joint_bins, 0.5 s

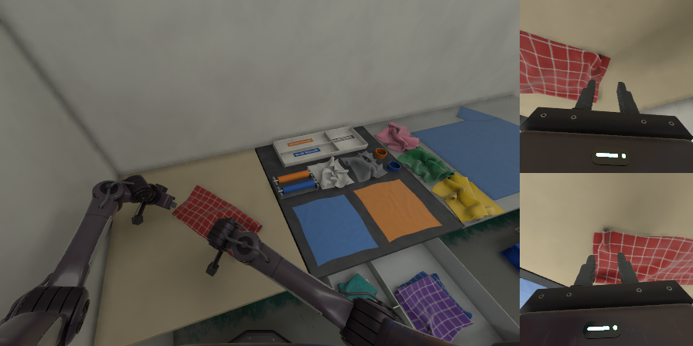R joints 18 -1 -57 80 -4 -84 81, 426 85 879, 26 -5 -96, 34 94 4, 36. L joints 22 28 -5 63 -51 -48 28, 596 357 880, 37 -6 -93, 33 94 7, 36. Torso joints 882. Base. Head 0 49. Camera 127 3 1591, 66 0 -75, 0 -100 0

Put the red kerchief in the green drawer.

127 132 123 135 130 125 131 84 121 130 132 140 124 127 133 83 128 163 129 127 128 128
